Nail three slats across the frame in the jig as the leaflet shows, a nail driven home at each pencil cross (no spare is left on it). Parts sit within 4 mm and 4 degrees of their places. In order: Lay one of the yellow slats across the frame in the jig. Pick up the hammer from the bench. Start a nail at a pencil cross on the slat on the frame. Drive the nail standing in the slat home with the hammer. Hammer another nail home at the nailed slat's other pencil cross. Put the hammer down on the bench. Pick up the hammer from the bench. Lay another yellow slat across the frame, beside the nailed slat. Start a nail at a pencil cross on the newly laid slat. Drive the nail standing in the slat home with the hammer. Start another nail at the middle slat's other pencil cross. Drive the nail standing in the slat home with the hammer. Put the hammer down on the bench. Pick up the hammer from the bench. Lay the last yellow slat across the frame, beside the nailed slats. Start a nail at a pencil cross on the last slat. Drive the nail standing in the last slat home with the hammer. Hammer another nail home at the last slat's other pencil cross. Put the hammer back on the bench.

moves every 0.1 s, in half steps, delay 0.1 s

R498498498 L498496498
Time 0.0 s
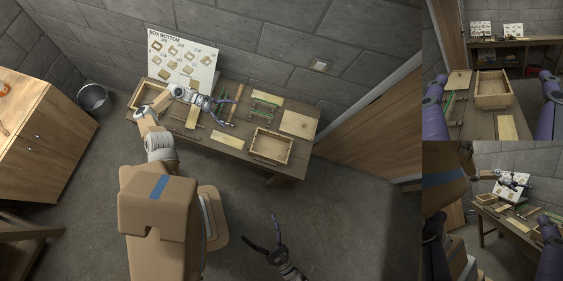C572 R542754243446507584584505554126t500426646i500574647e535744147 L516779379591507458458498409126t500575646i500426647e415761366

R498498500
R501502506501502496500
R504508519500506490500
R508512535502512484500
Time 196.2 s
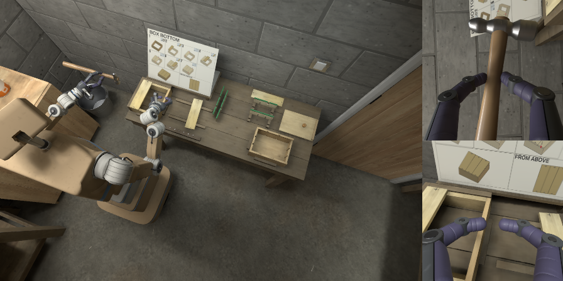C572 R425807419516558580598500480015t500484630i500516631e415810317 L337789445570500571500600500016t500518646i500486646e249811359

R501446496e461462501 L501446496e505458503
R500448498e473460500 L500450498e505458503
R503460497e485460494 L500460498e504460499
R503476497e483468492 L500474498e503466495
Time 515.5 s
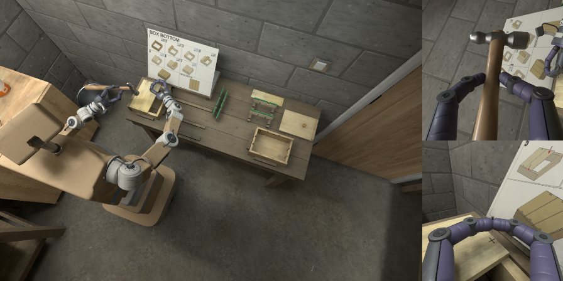C572 R406821453444502583583499556000t500494630i500506631e437789344 L370782418581476554533594492015t500516645i500484646e271817345

R498510498 L549480571509492506500
R498506498 L549492573509492506500
R499504496 L551494573509490506500
R499502494 L553494574508490508500
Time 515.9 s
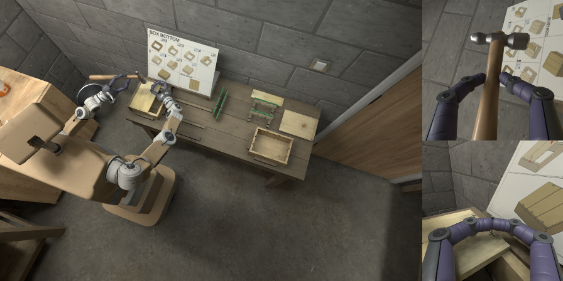C572 R406824454444502583583500556000t500494630i500506631e434789346 L381779434579477557528596500015t500516645i500484646e283815358

R499504494498500500500 L553496574508492508500
R497506493 L548496568509492506500
L527496541505494505500
hold
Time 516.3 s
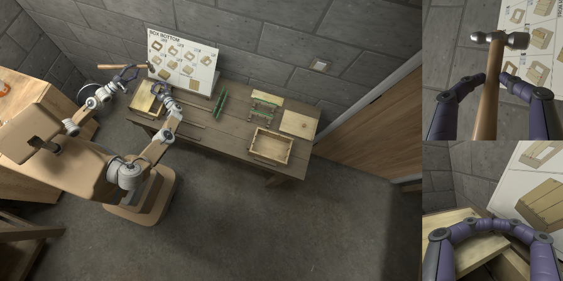C572 R406825454444502583583500556000t500494630i500506631e432788347 L391778450577478560522597507015t500516645i500484646e296809370

L498496498
hold
hold
R499496496 L489506504499500496500
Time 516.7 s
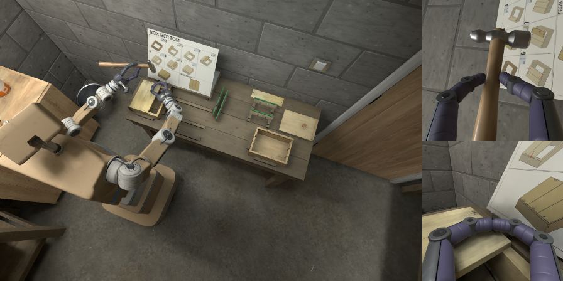C572 R406825453444502583583500556000t500494630i500506631e432788347 L392778450577479561521597507015t500516645i500484646e297808371

L480512508497500493500
L483508504
R499496494
hold
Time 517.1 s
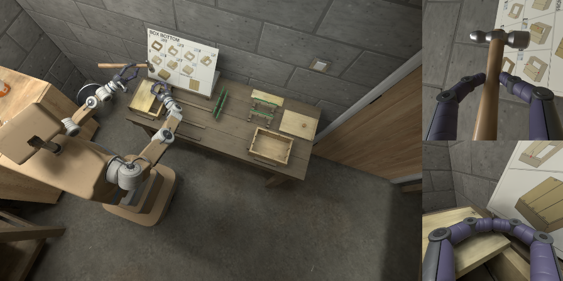C572 R406825454444502583583500556000t500494630i500506631e432788347 L389781451576478561523597506015t500516645i500484646e295809371

Lt500474488i500539474
L498518498502500502500
L496632501501500531500
L491714502498500553500
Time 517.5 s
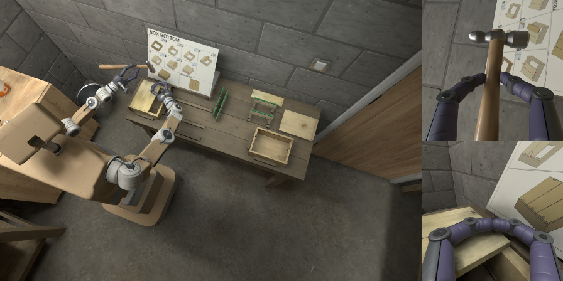C572 R406825454444502583583500556000t500494630i500506631e432788347 L389786451577480561520598507015t500517646i500485646e295809370

L494542499500500510500t500472486i500536476
L503324495502500457500
L506318493502500457500i500532480
L499426496
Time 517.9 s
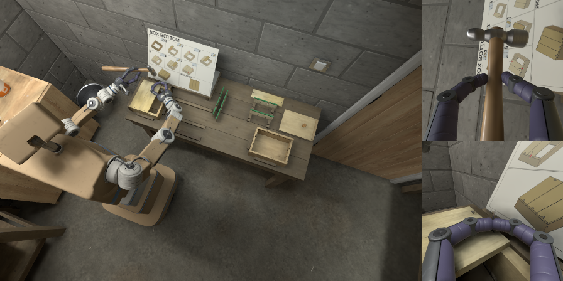C572 R406825453444503583583500556000t500494630i500506631e432788347 L389782451576478561523597507015t500520647i500488643e295809370

hold
hold
hold
hold
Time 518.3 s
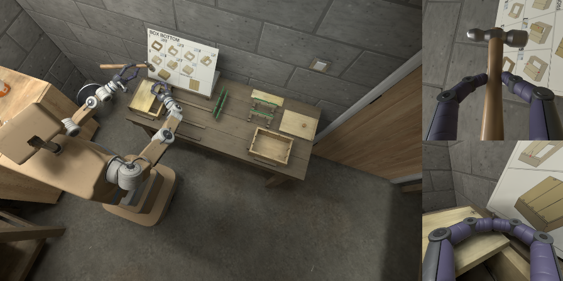C572 R406825453444503583583500556000t500494630i500506631e432788347 L389781451576477561524597507015t500519647i500487644e295809370

hold
R495496495
hold
hold
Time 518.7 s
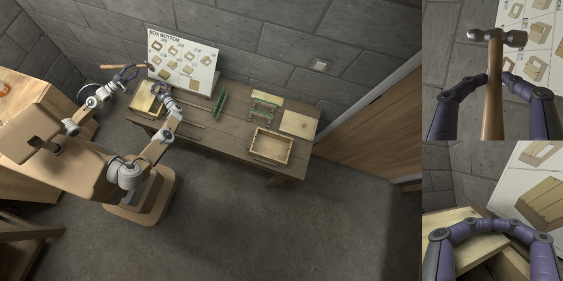C572 R406825454444502583583500556000t500494630i500506631e432788347 L389781451576477561524597507015t500519647i500487644e295809370

hold
L498516498495500511500t500470484i500533480
L498538498491500523500
L497548497487498528500
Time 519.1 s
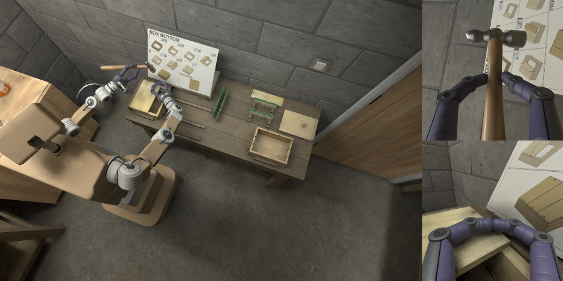C572 R406825454444503583583500556000t500494630i500506631e432788347 L389784451577483561518598504015t500519646i500487644e295809370

L496548499490498526500
R497496493 L498546500494500519500
L498542500497500512500
L497544497500500510500
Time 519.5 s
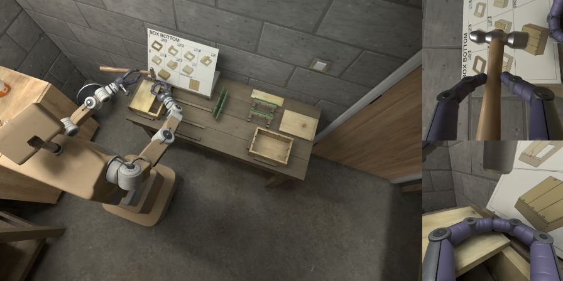C572 R406825453444503583583500556000t500494630i500506631e432788347 L389796452578501562501600498015t500518646i500486645e293809371

L497540497500500510500
L496522499
L498504500500500502500
hold
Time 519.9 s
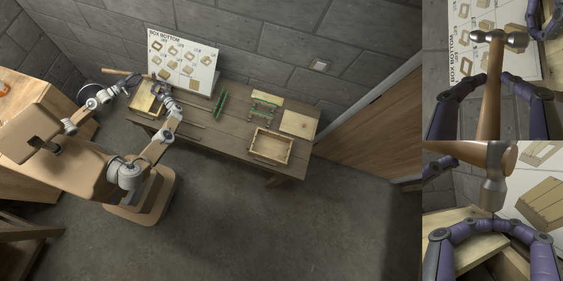C572 R406825453444503583583500556000t500494630i500506631e432788347 L388803452578506563494600498015t500518646i500486645e292810370

hold
hold
hold
hold
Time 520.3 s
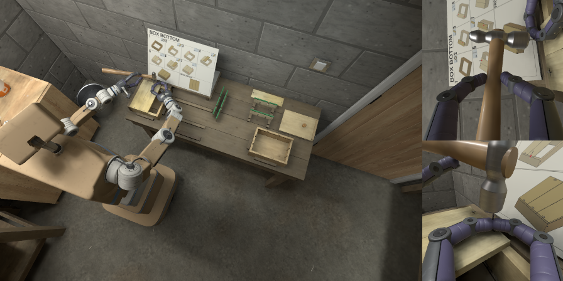C572 R406825453444502583583500556000t500494630i500506631e432788347 L388803452578507562494600497015t500518646i500486645e292810371

L502466498505500489500
L504438499509500479500
L506426499510502476500
L508426500510502476500
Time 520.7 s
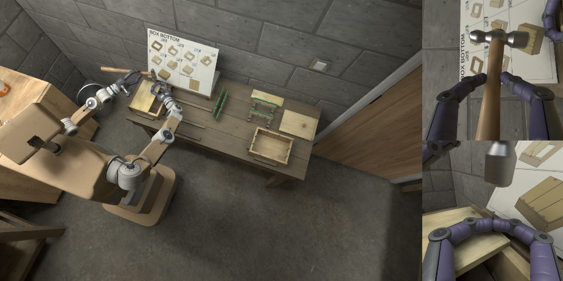C572 R406825453444502583583500556000t500494630i500506631e432788347 L389795452578497562503600501015t500518646i500486645e293809371

L508428500510502476500
L506432499509500477500
L502454498507500485500
L500482498504500493500
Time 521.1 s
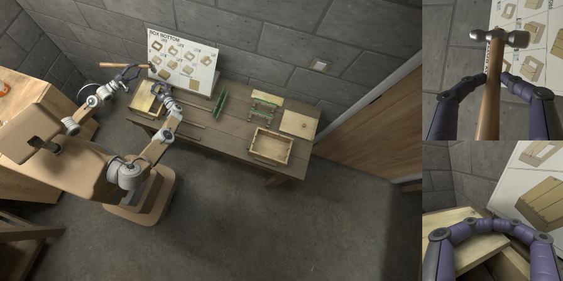C572 R406825453444502583583500556000t500494630i500506631e432788347 L391781452577480561519598508015t500518646i500486645e296808372

hold
hold
L489634502501500533500
L485728503500500555500
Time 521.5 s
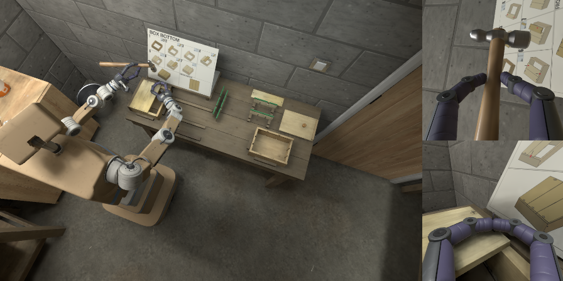C572 R406825453444503583583500556000t500494630i500506631e432788347 L392783452577480560518598509015t500517646i500485645e297808372

L492550500499500512500e486500507
L508324494499500459500
L510316492499500459500
L503432495500500484500i500538477
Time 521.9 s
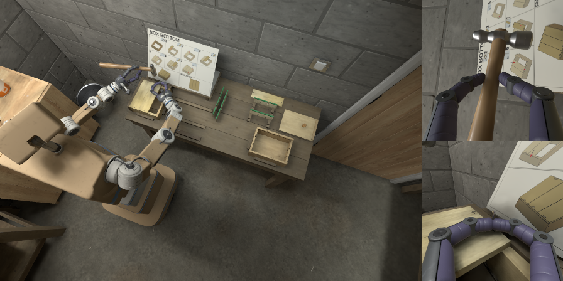C572 R406826454444503583583500556000t500494630i500506631e432788347 L391783452577481560518598509015t500516645i500484646e294808372

hold
hold
hold
hold
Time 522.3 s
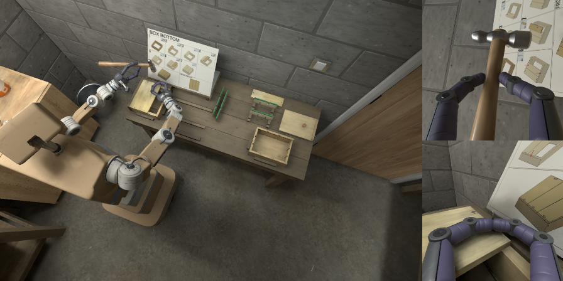C572 R406826453444503583583500556000t500494630i500506631e432788347 L391780452577479561520598508015t500516645i500484646e296808372

L495496493503500497500
L494494490503500495500
L495494493
hold
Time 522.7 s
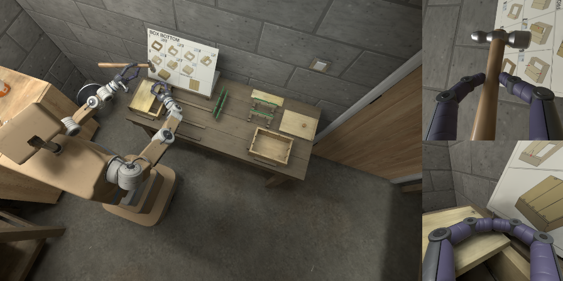C572 R406826453444503583583500556000t500494630i500506631e432788347 L391780451576477560522597510015t500516645i500484646e296808372

hold
L489632502499500533500
L481724502498500555500
L490556500499500512500
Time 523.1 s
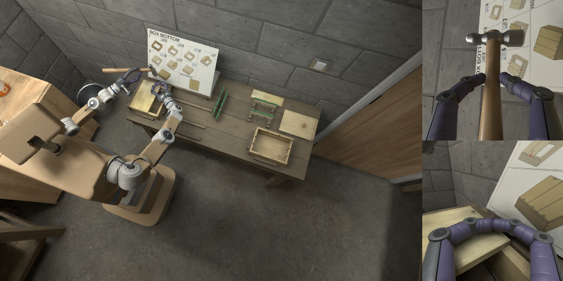C572 R406826453444502583583500556000t500494630i500506631e432788347 L390800452579490561506599509015t500516645i500484646e294809371

R497494495 L511324496501502459500t500475487
L512318494501502459500
L504428493502500482500
L498492498
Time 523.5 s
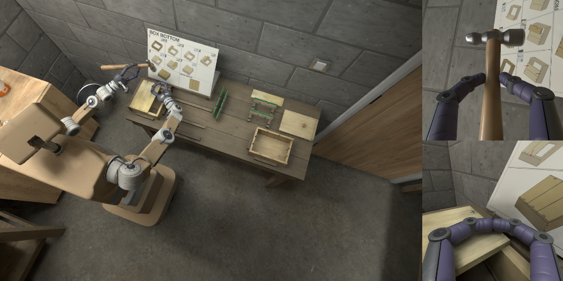C572 R406826453444503583583500556000t500494630i500506631e432788347 L391780451577477560521597509015t500516645i500484646e295808372

hold
hold
hold
R497490493 L497490495500500500500
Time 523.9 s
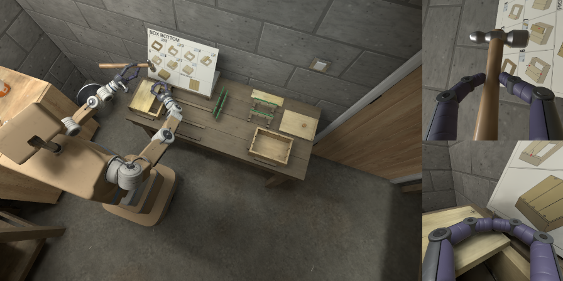C572 R406826453444503583583500556000t500494630i500506631e432788347 L391780451576476560522597510015t500516645i500484646e296808371

R497488493 L497484495500500502500
hold
hold
hold
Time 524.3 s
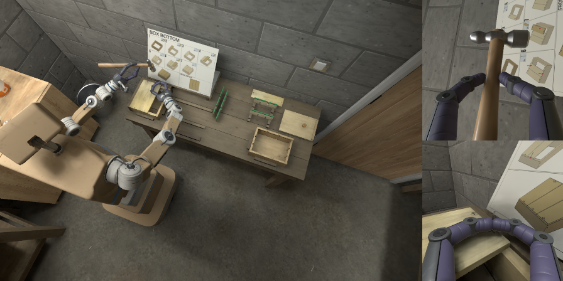C572 R406825453444503583583500556000t500494630i500506631e433788346 L390779451577478560521597510015t500516645i500484646e296808372

hold
hold
hold
hold
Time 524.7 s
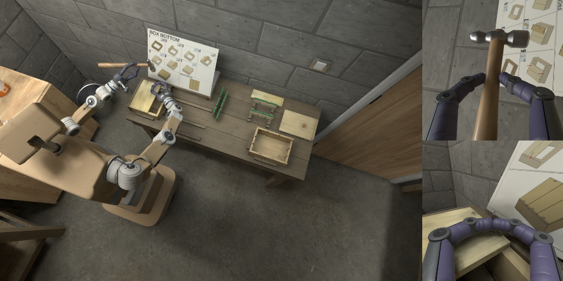C572 R406825453444503583583500556000t500494630i500506631e433788346 L390779451577478560521597510015t500516645i500484646e296808372

R495492493
hold
L498494498
Lt500474487i500538476
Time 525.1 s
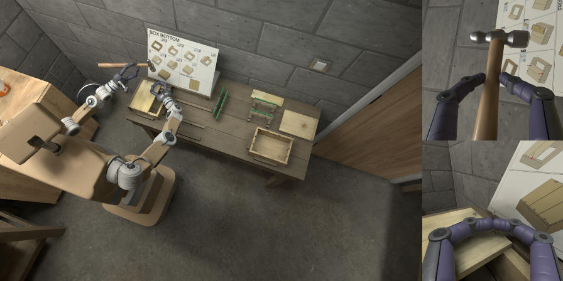C572 R406824453444503583583500556000t500494630i500506631e434789345 L390779451577478560521597510015t500516645i500484646e296808372

hold
L494568499500500516500
L485700501499498549500
L485648501498498536500
L502408498501500478500
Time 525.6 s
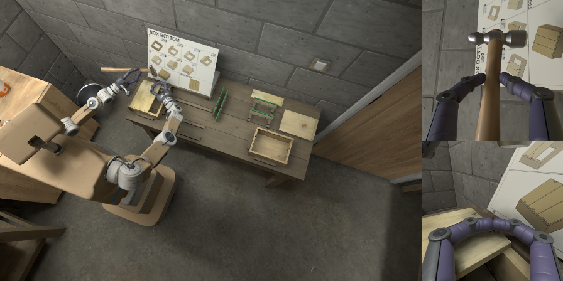C572 R406824453444503583583500556000t500494630i500506631e434789345 L390800451579491561504599510015t500516645i500484646e292809371

L513300495502502453500t500473486i500536478
L508374494503500470500
L499470496
R497496497
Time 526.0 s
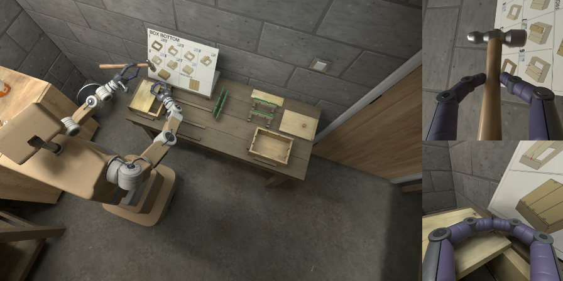C572 R406824453444502583583500556000t500494630i500506631e434789345 L391779451577478560520597510015t500517645i500485645e296808371

hold
hold
hold
L495502497497502497500
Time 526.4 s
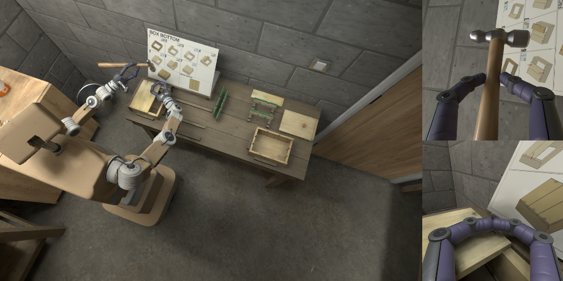C572 R406825453444503583583500556000t500494630i500506631e434789345 L390779451576477561521597511015t500517645i500485646e296808371

R499498496 L490508498495502497500
R497498495 L490506498
L494498499498500498500
hold
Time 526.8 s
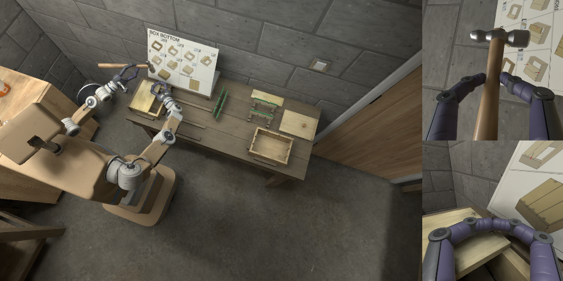C572 R406825453444502583583500556000t500494630i500506631e433788346 L389781451577478560521597508015t500517645i500485646e295809371

hold
L494634501499500533500
L487726501498500555500
L490560500499500514500
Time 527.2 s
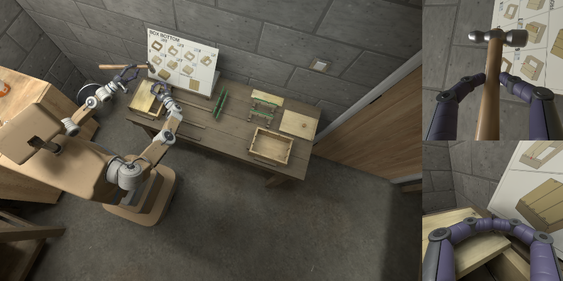C572 R406825453444502583583500556000t500494630i500506631e433788346 L389791451578485560513599507015t500517645i500485645e293809370

L505326497501500459500e524490512
L510322494501500459500
L504432493
L498490498501500496500
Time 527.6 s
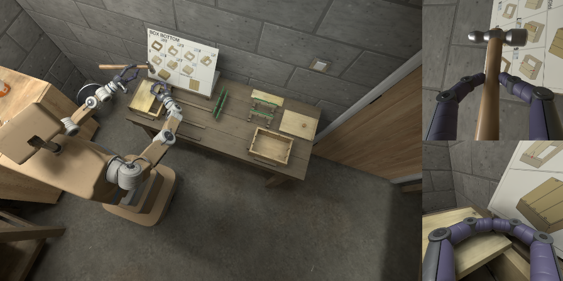C572 R406825453444502583583500556000t500494630i500506631e433789346 L389781451577479561521597507015t500516645i500484646e295809371

hold
hold
hold
R499492494
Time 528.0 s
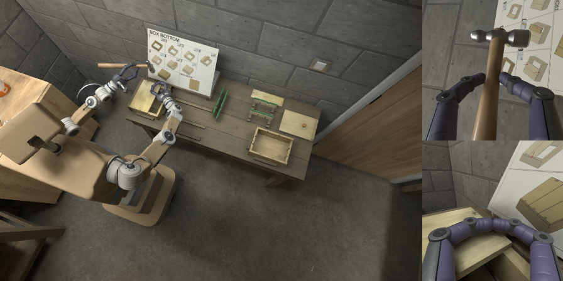C572 R406825453444503583583500556000t500494630i500506631e433789346 L389781451577478560522597507015t500516645i500484646e295809371

hold
R499492496
R501492496
R499494496
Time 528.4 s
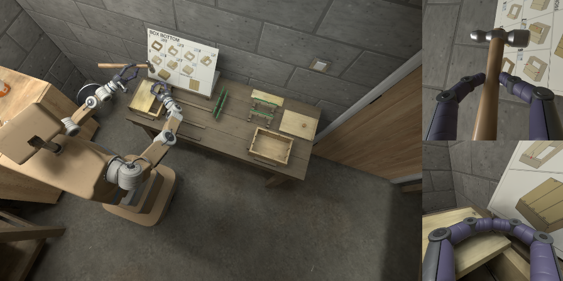C572 R406825453444503583583500556000t500494630i500506631e434789345 L389781451577478560522597507015t500516645i500484646e294809371

R499498496
R497498495
R497498495
hold
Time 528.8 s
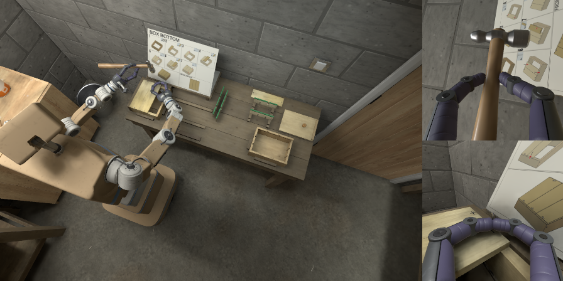C572 R406825453444502583583500556000t500494630i500506631e432788347 L389781451577478560522597507015t500516645i500484646e294809371

hold
hold
L500498498502500500500
L503502497505498503500
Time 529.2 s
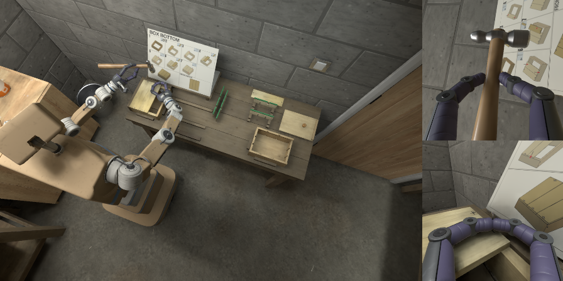C572 R406825453444502583583500556000t500494630i500506631e432788347 L389781451577478560522597507015t500516645i500484646e294809371

hold
hold
hold
hold
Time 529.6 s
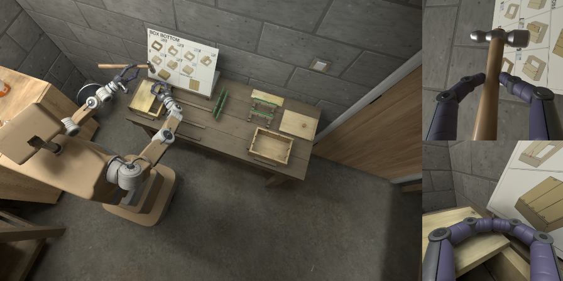C572 R406825454444502583583500556000t500494630i500506631e432788347 L390782451577479561520598510015t500516645i500484646e295809371

L492632500497500532500
L485724501496500554500
L490552500499500512500
L507332495503500460500i500539476
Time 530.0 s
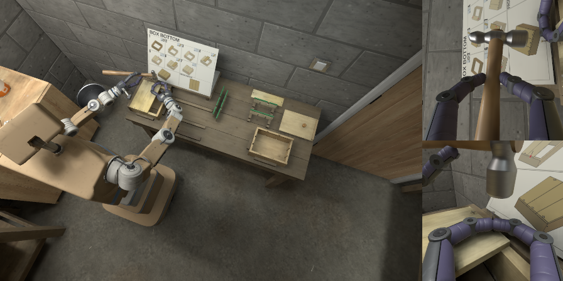C572 R406825453444503583583500556000t500494630i500506631e432788347 L388806451579495561500600508015t500515644i500483646e291810370

L510320494504500458500t500472485i500535479
L503422495t500473487i500538477
L498490500
hold
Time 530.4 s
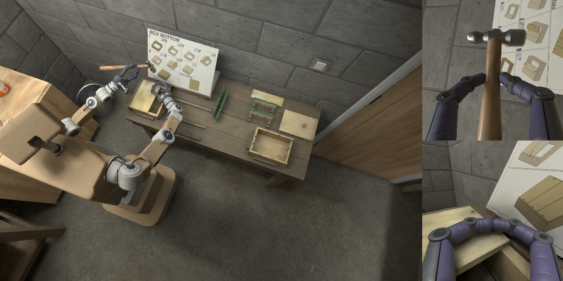C572 R406825453444503583583500556000t500494630i500506631e432788347 L390782451577479561520598510015t500516645i500484646e295809371

hold
R497494493
hold
hold
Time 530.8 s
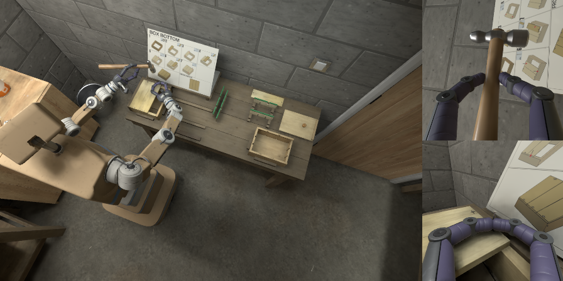C572 R406825453444503583583500556000t500494630i500506631e432788347 L390782451577479561520598510015t500516645i500484646e295809371

hold
hold
hold
R495496493
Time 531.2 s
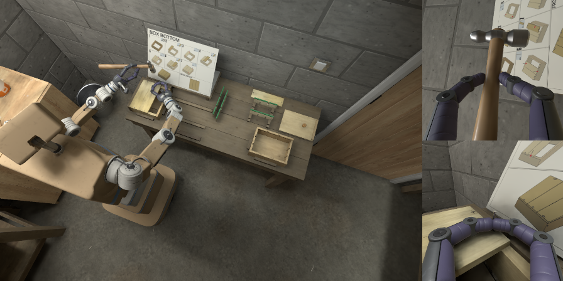C572 R406825453444503583583500556000t500494630i500506631e432788347 L390782451577479561520598510015t500516645i500484646e295809371

hold
hold
hold
hold
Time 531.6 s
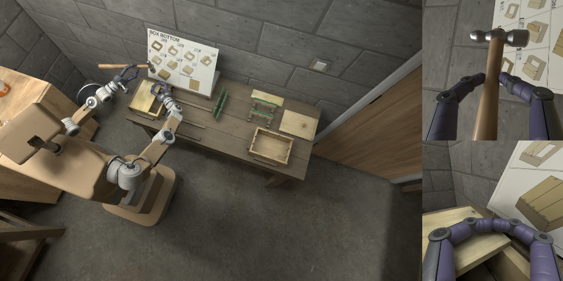C572 R406825453444502583583500556000t500494630i500506631e432788346 L390782451577479561519598510015t500516645i500484646e295809371

hold
R497492493 L503484497
R497488493 L507474495
L505478495
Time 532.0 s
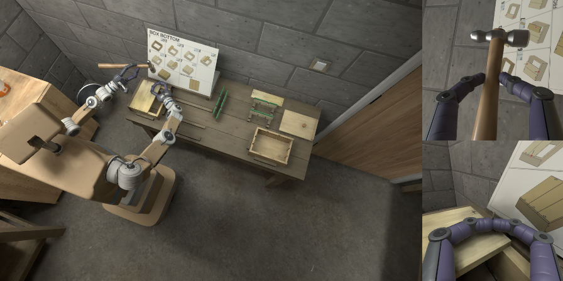C572 R406825453444503583583500556000t500494630i500506631e433789346 L390780451577479561519598510015t500516645i500484646e295809371

R499492496
R499494496
hold
L498518500501500504500
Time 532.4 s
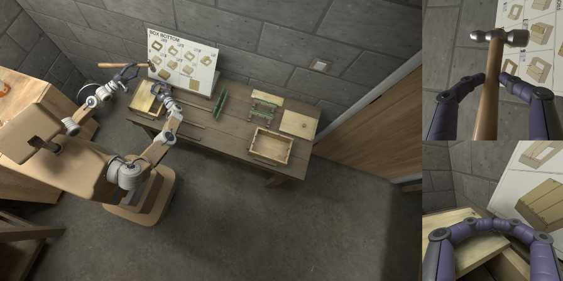C572 R406825453444503583583500556000t500494630i500506631e434789345 L391779451577479561520598510015t500516645i500484646e296808371

L489630502499500533500
L481710502496500552500
L492546498498500510500
Ri500494496 L512324494504500458500
